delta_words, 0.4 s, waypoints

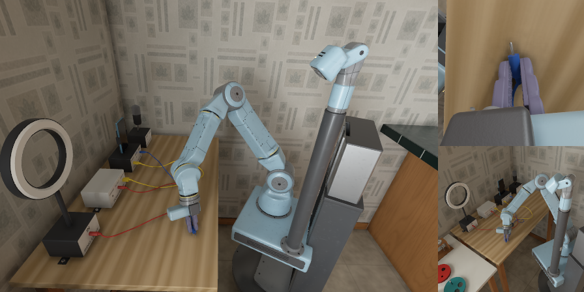R -56 616 527, 18 92 -36, -89 -1 -46, 10. Base. Camera 631, 2 49 87, 100 -5 0

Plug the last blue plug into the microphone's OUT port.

R left 20 up 39 away 42 cw 9 tipleft 1 close 10 B500500500
